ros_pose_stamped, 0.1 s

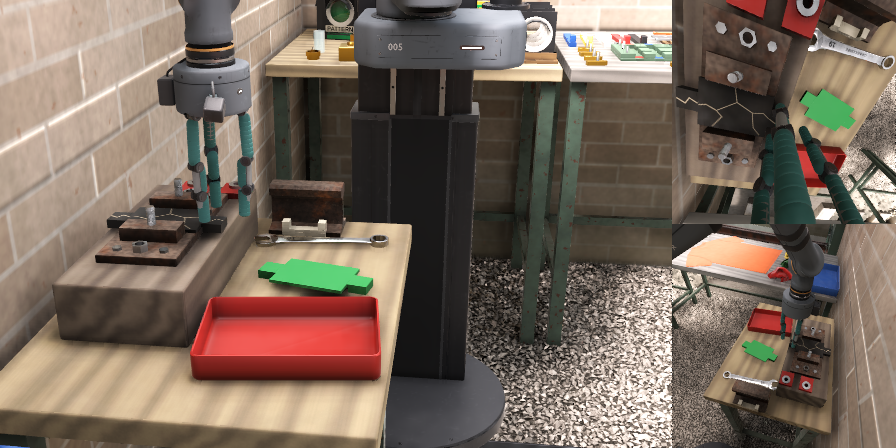R 540 -236 120, -1 0 -100, -86 50 1, 50. Base. Camera 1583 81 521, -92 -14 -37, -14 99 -1
pose: {position: {x: 0.5397, y: -0.2365, z: 0.1201}, orientation: {x: 0.498, y: -0.867, z: -0.003, w: 0.003}}
gripper: {position: 0.0496}
base: {forward: 0.0000, left: 0.0000, turn_left: 0.000}

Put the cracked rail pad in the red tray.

pose: {position: {x: 0.5397, y: -0.2365, z: 0.1071}, orientation: {x: 0.498, y: -0.867, z: -0.002, w: 0.003}}
